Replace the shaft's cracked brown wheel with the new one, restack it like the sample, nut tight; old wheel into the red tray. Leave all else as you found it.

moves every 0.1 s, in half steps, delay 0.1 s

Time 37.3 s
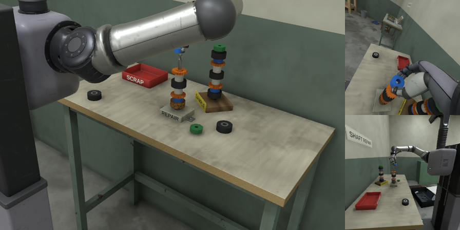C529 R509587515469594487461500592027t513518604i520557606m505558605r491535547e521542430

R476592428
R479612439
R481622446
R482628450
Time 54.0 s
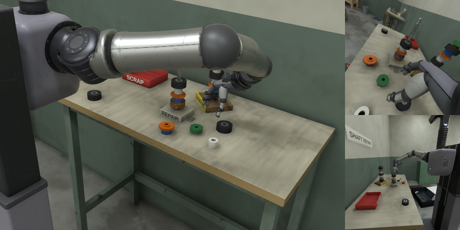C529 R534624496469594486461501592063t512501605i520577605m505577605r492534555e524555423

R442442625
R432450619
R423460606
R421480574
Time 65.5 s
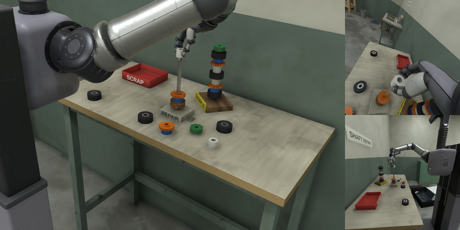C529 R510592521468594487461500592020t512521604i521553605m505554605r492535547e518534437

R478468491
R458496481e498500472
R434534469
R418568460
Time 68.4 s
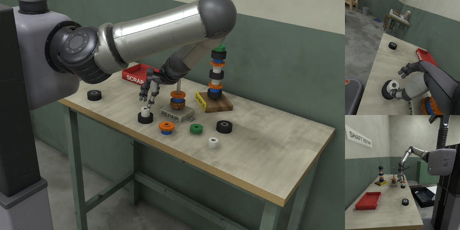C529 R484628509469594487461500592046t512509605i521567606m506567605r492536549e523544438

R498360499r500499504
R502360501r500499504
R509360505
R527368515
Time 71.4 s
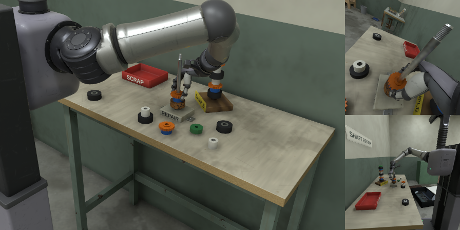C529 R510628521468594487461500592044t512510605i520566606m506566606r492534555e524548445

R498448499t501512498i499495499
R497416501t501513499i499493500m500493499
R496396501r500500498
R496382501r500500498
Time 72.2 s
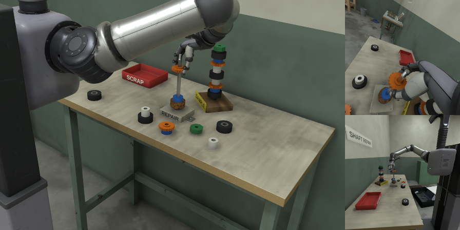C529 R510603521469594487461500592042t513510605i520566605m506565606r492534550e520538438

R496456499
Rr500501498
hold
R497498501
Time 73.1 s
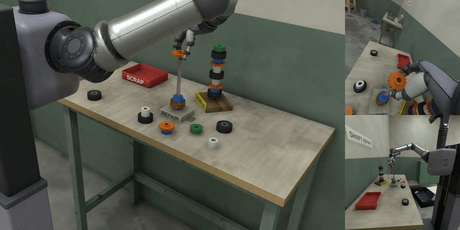C529 R510593521468594487461500592042t513510605i520566605m506565606r492535547e518534437

R469464486
R445494475
R427530465
R423570464
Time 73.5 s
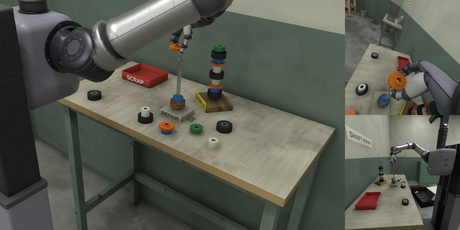C529 R506588519469594487461500592042t513510605i520566605m506565606r492535547e517532434

R429598465
R436616470
R442624471
R443626474
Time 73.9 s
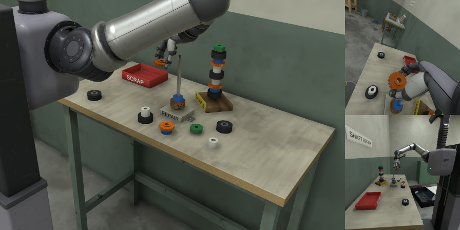C529 R495601514469594487461500592042t513510605i520566605m506565606r492535547e517534431

R445624475
R455618478
R465606483
R478586489
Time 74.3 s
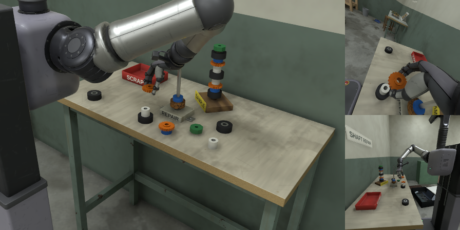C529 R487621510468594487461500592042t513511605i520566605m506565606r492535547e521539435

R487564494
R494540498
hold
hold
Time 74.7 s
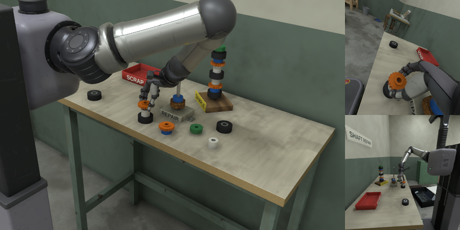C529 R484633509468594486461500592042t513510605i520566605m506565606r492535547e523545439

hold
hold
R498498499t500510499i499496500m500495499r500501500
R498496499t500503500i500499500m500498500
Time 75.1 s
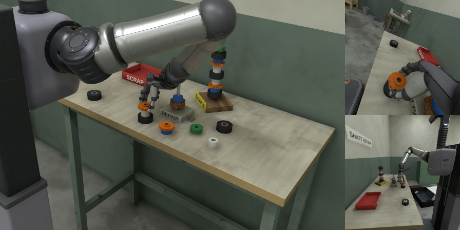C529 R484634509469594487461500592042t513510605i520566605m506565606r492535547e524545440

R498498499t500499500i500501500m500501500r500499500
R497494501t500498500i500502500m500502500r500499500
R497464501t500497500i500503500m500503500
R497426501t500496500i500504500m500504500
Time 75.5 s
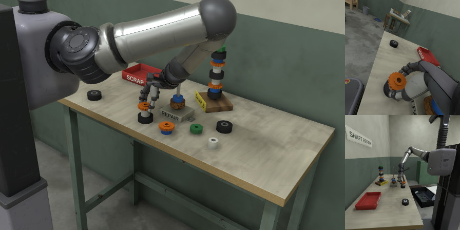C529 R484634509468594487461500592047t512508605i520568605m506567606r492535547e523545440

R497388501t500495500i500506500m500507500r500499504
R498366499t500497500e466442441
R498352499t500499500r500499505e463444436
R504348501r500500505e462452440
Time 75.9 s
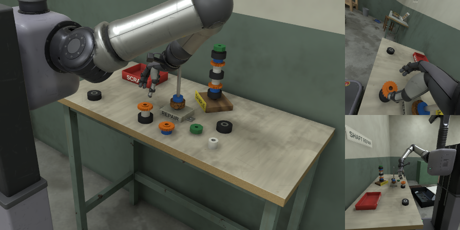C529 R485617509469594487461500592057t512504605i520574605m506574606r492534551e520537434

R516350509e469462453
R536360520
R567386535r500500501
R594422548
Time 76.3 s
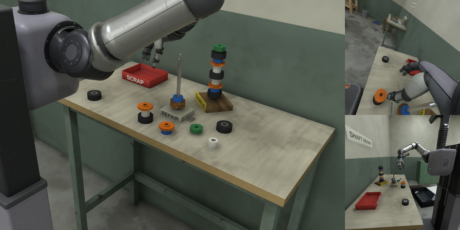C529 R488594510469594487461500592057t512504605i520574605m506574606r492534555e514531426

R611472555
R612522558
R594572548
R568610536
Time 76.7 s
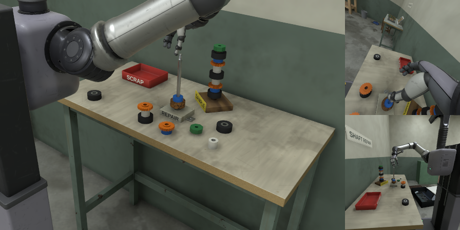C529 R505590518468594486461500592057t512504605i520574605m506574606r492534555e516531432

R540634521
R520644510
R506644502
R496634499
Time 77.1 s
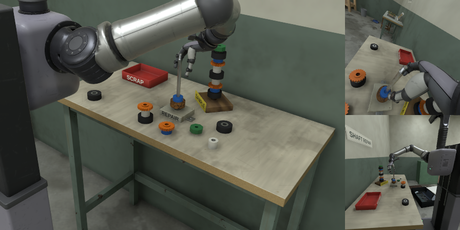C529 R512610522468594486461500592057t512504605i520574605m506574606r492534555e521539441

R487614494
R481590492
R483558493
hold
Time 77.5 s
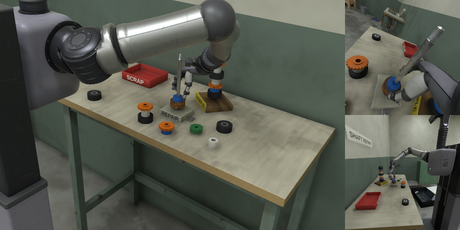C529 R511628521468594486461500592057t512504605i520574605m506574606r492534555e524548445

hold
hold
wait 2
Rt500507500i500492500m500492500
R497496501t500511500i500488500m500488500
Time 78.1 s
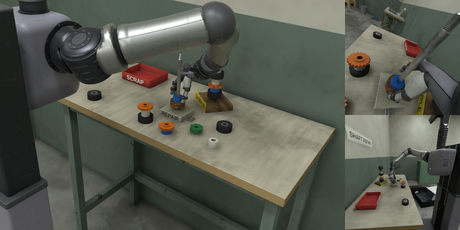C529 R510631521468594487461500592057t512504605i520574605m506574606r492534555e525549446

Rt500510500i500489500m500488500
Rt500510500i500488500m500487499
Rt500510500i500489500m500494500
R498500499t500511500i500494500m500499499
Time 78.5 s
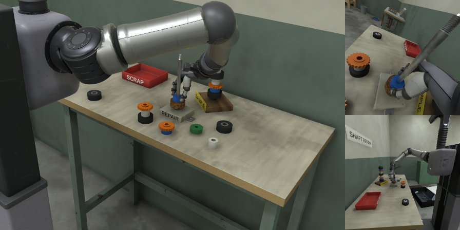C529 R510630521468594487461500592034t512515605i520561606m506562606r492534555e524549446

Rt500501499i499499499m499497498
R498496499t501505498i499497498m499494498r500500499
R498474499t501508497i499494498m499493498r500500497
R497442501t502510498i499493499m500495499
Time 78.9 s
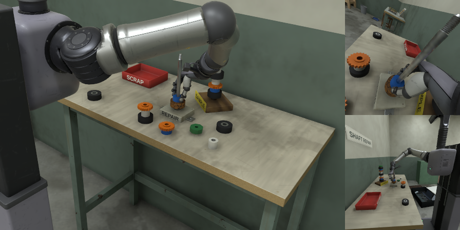C529 R510630521468594487461500592028t512517605i520558605m505559605r492534555e524549446

R498408499t501510498
R498384499t501508499i499495499m500498500r500500498
R498370499r500500498
R497366501r500500498
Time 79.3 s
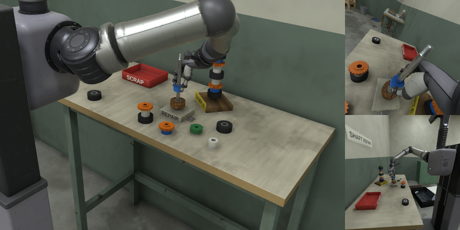C529 R510619521469594487461500592027t512518604i520557606m505557605r492534552e523543443

R497368501m500497499r500500498
R498380499
R498414499
Rr500501499
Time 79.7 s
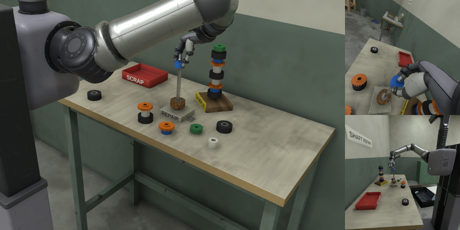C529 R510598521469594487461500592027t512518604i520557605m505557605r492534549e519535438

hold
hold
Rr500501499
hold
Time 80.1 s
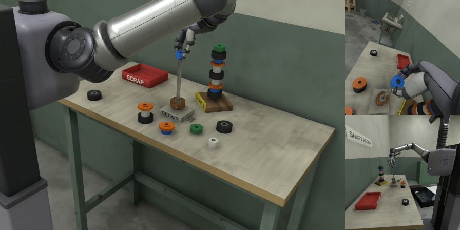C529 R510593521469594487461500592027t512518604i520557605m505557605r492535548e518533437

R497496501
R497482501
R500466500
R511466499500502500500
R528480496500508500500
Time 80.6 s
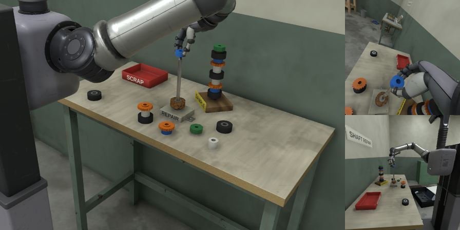C529 R510590521468594487461500592027t512518604i520557605m505557605r492536548e517532437

R556512494500514500500
R582544492500520500500
R599568491500524500500
R607582491499528497500
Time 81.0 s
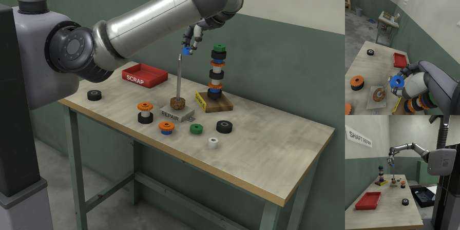C529 R517590520468594489466500594027t512518604i520557605m505557605r492536548e518534436

R607588491499530497500t500508499
R605592491499530497500
R604596490501528498500t500509498m500496499
R602600490501528498500t500508499m500497499
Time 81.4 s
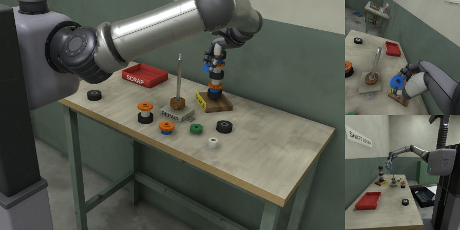C529 R535604519466594493482500598027t512518605i520557605m505557605r492536548e522541438

R597602490500528500500t501509498m500496499r500501499
R595604490500528500500t501510498i499494499
R591606491501528498500t501511497m500495498
R586606491501528498500t501511498i499493498
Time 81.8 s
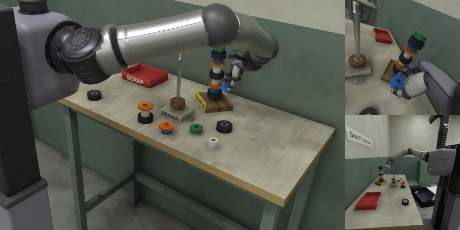C529 R551620518465594498496500600027t511518604i520557605m505557605r492536547e525551443

R571600493501524498500
R550590495501518498500
R528574496
R511558497
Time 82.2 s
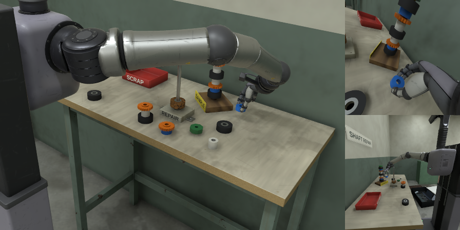C529 R563636516466594503510500600026t511518604i520556605m505557605r492537547e527564449

R503536499t502510498i499495499m500497499
Rt502508498i500496499m500498499
hold
Rt501508499
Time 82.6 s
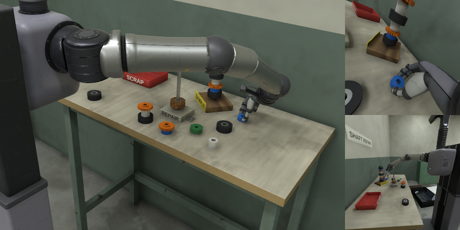C529 R565644516466594504512500599027t512518604i520557605m505557605r492537547e526570452

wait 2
Rt500504500i499498500m500499500
R498498499t500500499i499500500m500500501
Rt500499500i500501500m500502500
R498496499t500497500i500503500m500503500
R492474500500498500500t500496500i501504500m500504500
R482450498500496500500t500493500i500510500m500509500r500499502
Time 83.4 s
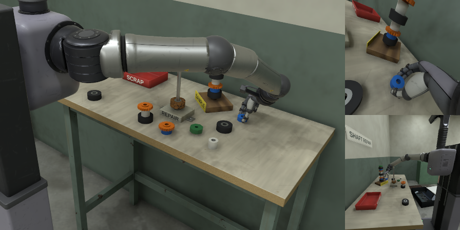C529 R565644516466594504512500599032t512515604i520559605m505559605r492537547e527570452

R453440496500486500500t501486500i500517500m500516500r500499504
R421446492500476500500t501489500r500499504
R389454493500466500500m500509500r500499505
R371460498500460500500r500499504e496450453
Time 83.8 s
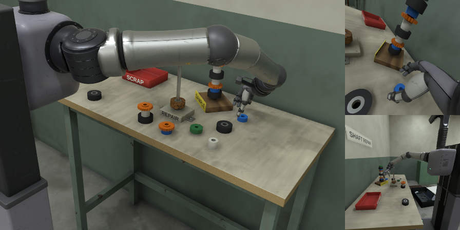C529 R557636515466594501504500600059t512503604i520575606m505574605r492535551e527562447

R359466509500456500500r500499504
R356472520500454500500
R356478533500456500500
R362486541500458500500
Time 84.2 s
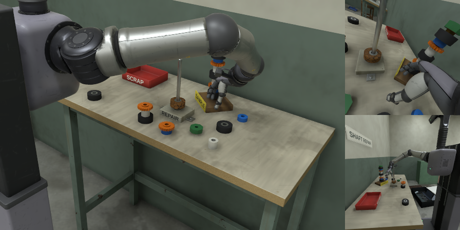C529 R536631517467594493481500598062t513501604i520577606m505576605r492534555e526554442

R374500534499466502500
R392514523499474502500
R413528504499484502500
R433532494
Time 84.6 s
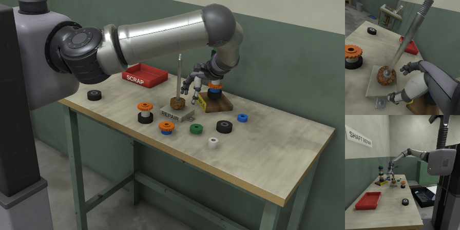C529 R517631522469594487463500593062t513501604i520577606m505576605r492534555e525551447

R455526490500496500500
hold
hold
hold
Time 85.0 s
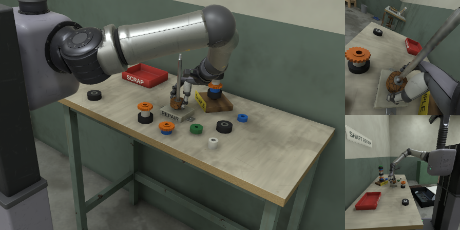C529 R510635521469594486461500592062t513501604i520577606m505576605r492534555e525552448

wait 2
Rt500509500i499492500m500491500
R500496500t500513500i499489500m500488500
Rt500513500i500489500m500488500
R498498499t500501500i500496500m500496500
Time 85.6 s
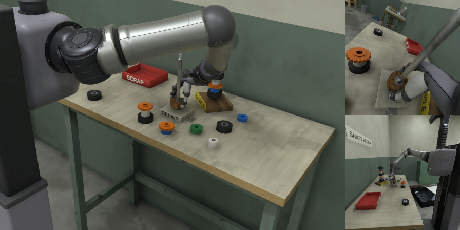C529 R510635521469594486461500592049t513508604i520570606m505569605r492534555e525552448

Rt500503500i500502500m500501500
R497494501t501508499i499500499m500499499r500500497
R498468499t501512499i500498499m500497499
R497432501
